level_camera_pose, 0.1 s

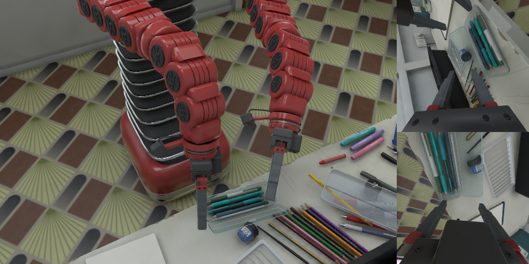R 3 706 383, 1 91 -40, 4 -40 -91, 80. L 149 686 406, -22 52 -82, 14 85 51, 41. Camera 757, 0 76 65, 100 0 0
R501677346501591460504460409080 L537671351478552418514585551041

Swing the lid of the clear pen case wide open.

R499672347502588453504453412080 L538666358479555419515583553055
